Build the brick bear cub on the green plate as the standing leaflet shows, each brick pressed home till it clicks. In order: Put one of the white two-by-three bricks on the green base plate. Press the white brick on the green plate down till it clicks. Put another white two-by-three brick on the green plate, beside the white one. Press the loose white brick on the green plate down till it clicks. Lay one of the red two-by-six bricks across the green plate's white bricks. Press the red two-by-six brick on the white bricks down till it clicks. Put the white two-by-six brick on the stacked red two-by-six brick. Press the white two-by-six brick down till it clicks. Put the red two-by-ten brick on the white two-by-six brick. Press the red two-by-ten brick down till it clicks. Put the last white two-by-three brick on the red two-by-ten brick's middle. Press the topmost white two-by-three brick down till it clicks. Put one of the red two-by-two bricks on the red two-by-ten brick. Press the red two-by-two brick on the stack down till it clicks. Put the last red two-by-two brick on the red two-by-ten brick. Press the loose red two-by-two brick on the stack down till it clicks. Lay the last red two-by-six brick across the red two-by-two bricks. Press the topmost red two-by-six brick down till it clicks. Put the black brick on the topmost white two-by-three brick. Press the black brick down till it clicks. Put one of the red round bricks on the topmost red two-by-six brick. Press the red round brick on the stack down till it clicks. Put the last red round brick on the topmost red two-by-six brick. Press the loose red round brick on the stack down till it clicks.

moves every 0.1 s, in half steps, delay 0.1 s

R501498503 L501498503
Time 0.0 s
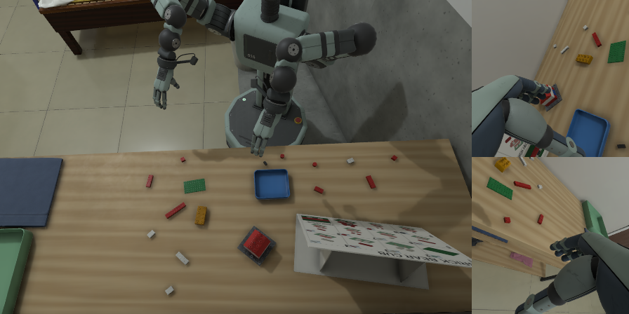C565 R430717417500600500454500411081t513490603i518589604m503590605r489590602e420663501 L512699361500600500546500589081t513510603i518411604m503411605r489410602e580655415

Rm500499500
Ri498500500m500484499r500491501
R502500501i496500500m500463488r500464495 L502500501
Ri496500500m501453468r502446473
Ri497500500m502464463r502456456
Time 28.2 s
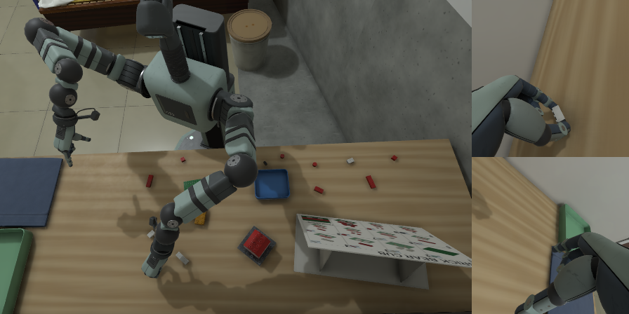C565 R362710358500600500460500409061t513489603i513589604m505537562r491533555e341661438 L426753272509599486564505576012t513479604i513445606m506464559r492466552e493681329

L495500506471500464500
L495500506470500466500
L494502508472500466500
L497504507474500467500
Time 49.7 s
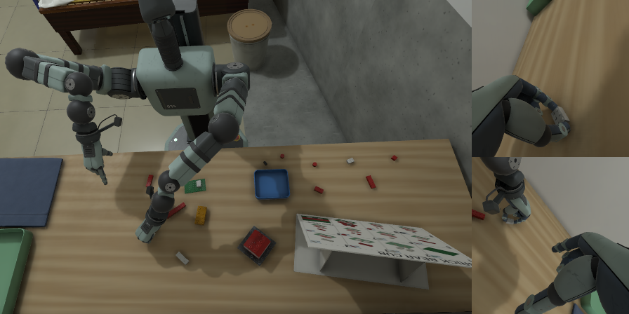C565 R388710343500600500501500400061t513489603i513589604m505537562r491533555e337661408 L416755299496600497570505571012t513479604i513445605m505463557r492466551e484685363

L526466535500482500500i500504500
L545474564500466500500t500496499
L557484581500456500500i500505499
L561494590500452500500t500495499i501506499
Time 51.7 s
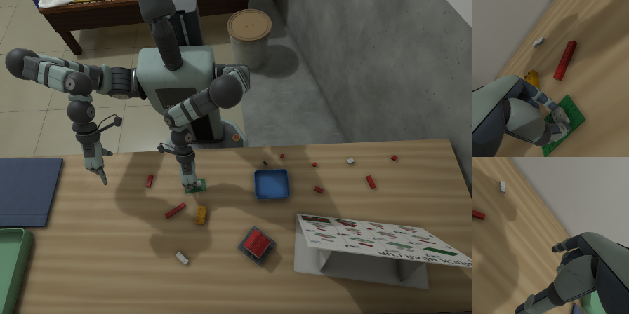C565 R388710343500600500501500400061t513489603i513589604m505537562r491533555e337661407 L447754344500600496485504599011t512478604i513446605m505463555r492465550e487662378

L501504503
hold
L502502501
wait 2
L502498501
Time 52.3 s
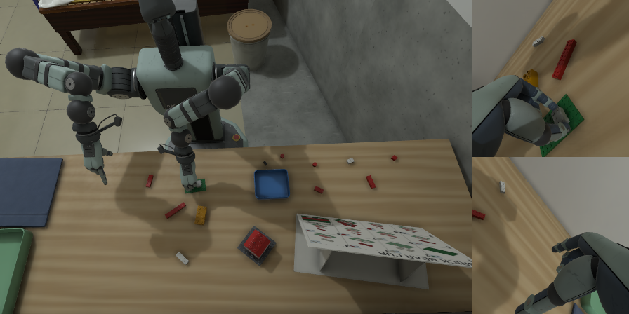C565 R388710343500600500501500400061t513489603i513589604m505537562r491533555e337661407 L447755344501600495485505599011t512478604i513446605m505463555r492465550e486662378

L501496503
hold
hold
L501500503
L503502504
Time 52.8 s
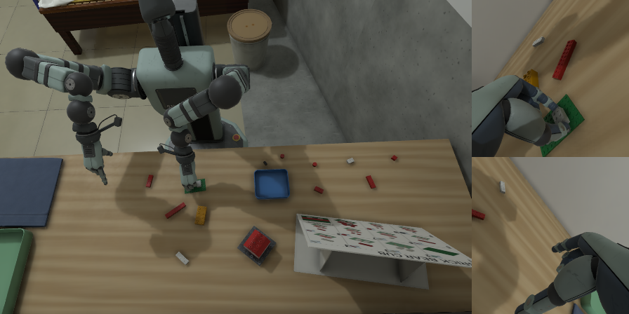C565 R388710343500600500501500400061t513489603i513589604m505537562r491533555e337661407 L447754344501600495485505599011t512478604i513446605m505463555r492465550e486662378

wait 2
L502500501
hold
Lt500497499i500503499
Lt500499500i500499500
L502498501t500501500
Li500499500
L501496503t500501500i500499500
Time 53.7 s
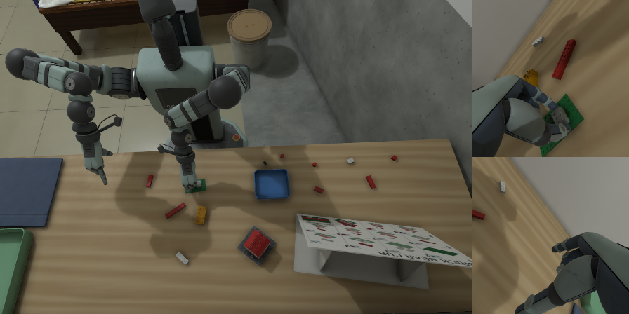C565 R388710343500600500501500400061t513489603i513589604m505537562r491533555e337661407 L447755344501600495485505599013t512480604i513445605m505463555r492465550e486662378

L501492503t500502500i500499500
L503488499504500502500t500505500i500495500
L504484491509500509500i500494500m500500502r500501503
L508488479512500512500m500500505r500501504
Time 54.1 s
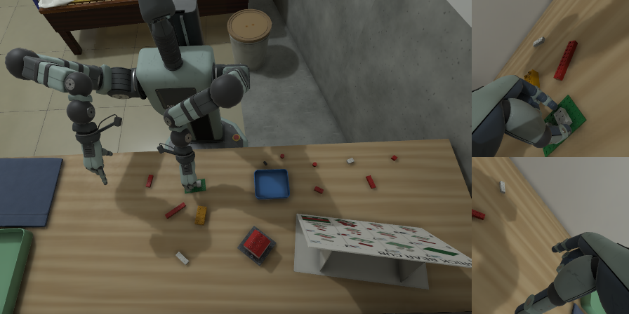C565 R388710343500600500501500400061t513489603i513589604m505537562r491533555e337661407 L447753344500600497485503599018t512483604i513442605m505463555r492465550e487661378

L511496468513500511500t501501500m500500505r500501504
L510500469508500506500m500500504r500500503
L505500485503500504500m500500503
hold
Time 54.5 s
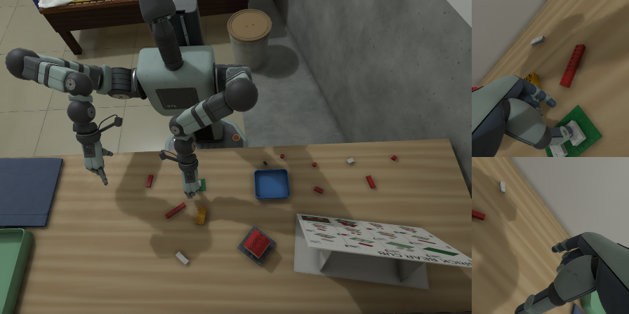C565 R389710343500600500501500400061t513489603i513589604m505537562r491533555e337661407 L449752338493600505485494599021t513484604i513438605m505463561r492466555e497663377

hold
hold
L501502503
L500506504
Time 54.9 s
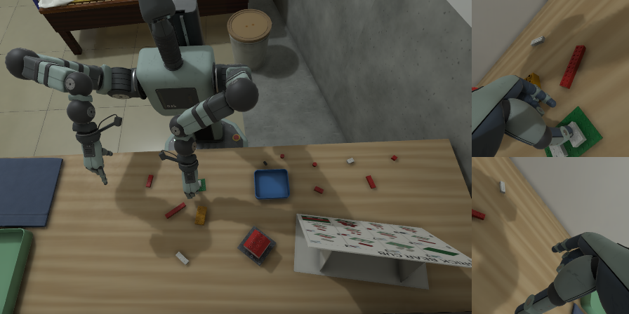C565 R389710343500600500501500400061t513489603i513589604m505537562r491533555e337661407 L448752338492600504485494599021t513484604i513438605m505463562r492466555e497664376

L502512505e499512488
L504518506
L506526505
L506530505496500498500t500500501
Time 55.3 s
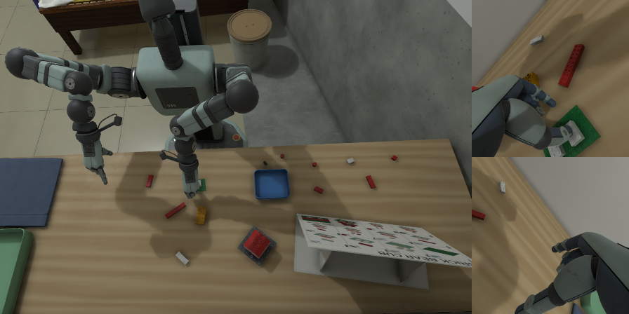C565 R388710344500600500501500400061t513489603i513589604m505537562r491533555e336660407 L448753339492600504485495599020t513484604i513438605m505463562r492466555e498665375

L505530507484498497500
L507528508474498494500
L505530507478500494500
L505532503t499501502
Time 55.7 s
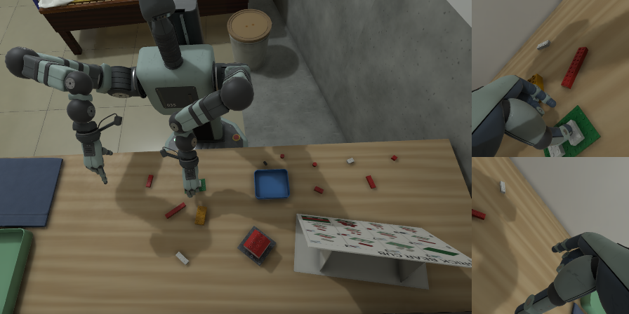C565 R388710344500600499501499400061t513489603i513589604m505537562r491533555e337660407 L448752339493600493484506599019t514482603i513438605m505463562r492466555e494663376

Lt499503502
hold
R501500494 L507532499t498504502
R488498492 L505526498
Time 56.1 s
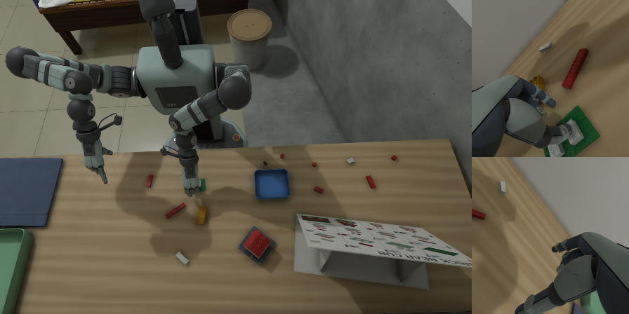C565 R388710344500600499501499400061t513489603i513589604m505537562r491533555e337661407 L448752339493599491484508598019t513482604i513438605m505463562r492466555e493663376

R474500490500500500500 L504516497t498505502
R448512484497500501500 L502510496
R427524480495500502500 L502504496
R421530484496500500500 L500498500t498503500
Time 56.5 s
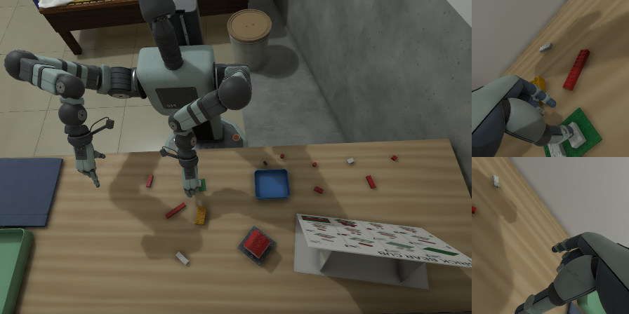C565 R378713340500600498501498400061t513489603i513589604m505537562r491533555e330667409 L448752338494599491484508598022t513485606i513438605m505463562r492466555e493662377

R430528488496500500500 L503492504t499497500i500502500
R446520492496500500500 L509480504498494499500t500493499
R463514493 L522470504498488499500t501488498i500506499m500500498r500500499
R481506498497500501500 L552472503498482499500t501497499i500502500m499500500r500500501e524478525
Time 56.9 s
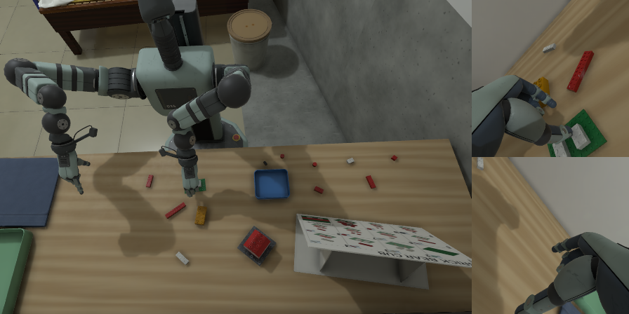C565 R366717338501600496501495400061t513489603i513589604m505537562r491533555e323675412 L449749338495599491481508598018t512482605i513439605m505463562r492466555e492661378

R496502500499500502500 L585484503500474500500m500500501e537476529
L605492504500470500500m500500501r500500501
L609496504501470498500
L610498502501470498500
